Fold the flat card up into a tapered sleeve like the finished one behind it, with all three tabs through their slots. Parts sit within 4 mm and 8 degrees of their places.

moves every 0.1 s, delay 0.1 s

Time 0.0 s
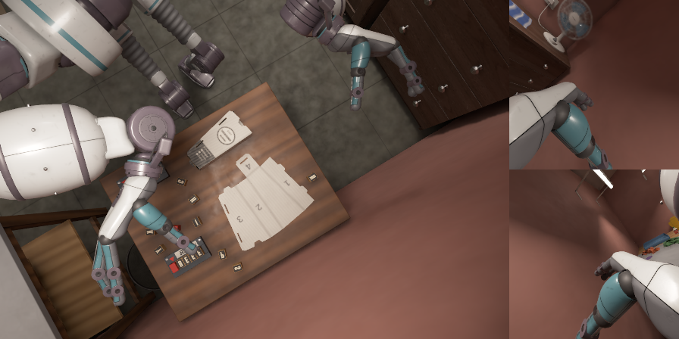C586 R451650214545526414419471449119t521486652i530630654m506630655e348605252 L565673299526513404405489472119t521513652i530370654m506370654e548756406

hold
B496500502
B484499506
B469498513
B454497518
B444496522
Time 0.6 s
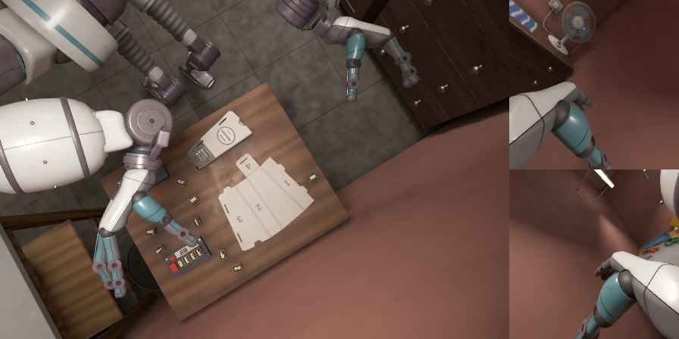C586 R450651219547527416421471447119t521486652i530630654m506630655e346605254 L562674307529513405405489470119t521513652i530370654m506370654e544756412

B439495524
B441495524
B446495522
B456496518
B470498513
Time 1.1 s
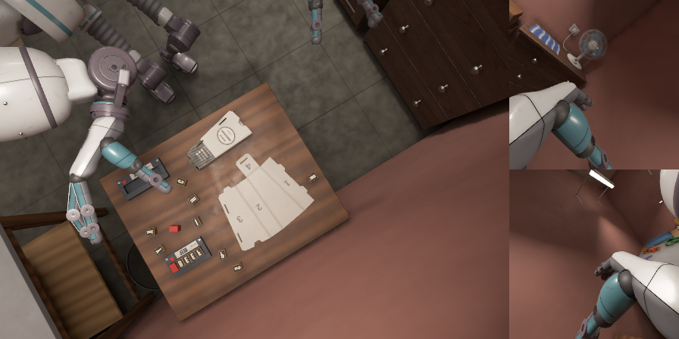C586 R438649242554526420425471441119t521486652i530630654m506630655e334605268 L543673339536512408408489462119t521513652i530370654m506370654e518756441

B486499506
hold
hold
hold
hold
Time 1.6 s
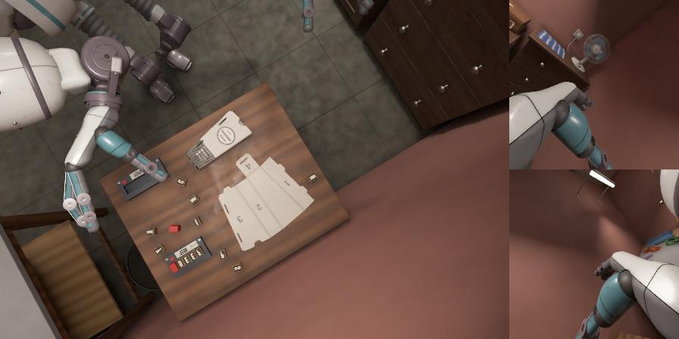C586 R437650245555526421426471439119t521486652i530630654m506630655e330605271 L540673344538513408409489461119t521514652i530370654m506370654e510756448

hold
hold
hold
hold
hold
